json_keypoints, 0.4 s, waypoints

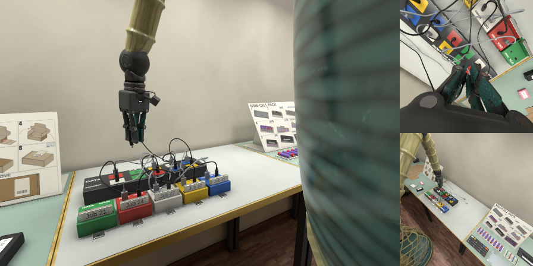R 716 -138 967, 12 2 -99, -17 99 0, 10. Base. Camera 153 178 1096, 65 -74 -20, -75 -66 -2
{"arm": {"points": [701.6, -140.4, 1086.5, 718.6, -152.8, 967.4, 713.6, -123.0, 967.4]}, "base": [0.0, 0.0, 0.000]}

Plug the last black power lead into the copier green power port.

{"arm": {"points": [660.1, -163.4, 1005.5, 695.3, -158.3, 890.4, 687.0, -140.0, 890.4]}, "base": [-0.1, 0.0, -0.001]}
